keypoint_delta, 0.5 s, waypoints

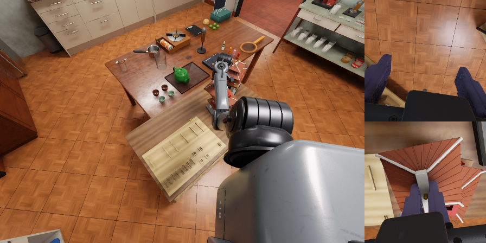R 232 727 704, 1 100 9, 68 -7 73, 13. L -245 744 -509, 0 100 0, 18 0 98, 94. Base. Head -80 60. Camera 1812, 0 87 50, 100 0 0

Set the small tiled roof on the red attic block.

R572490490504498495495502466 L500500500 B500500500 E501500
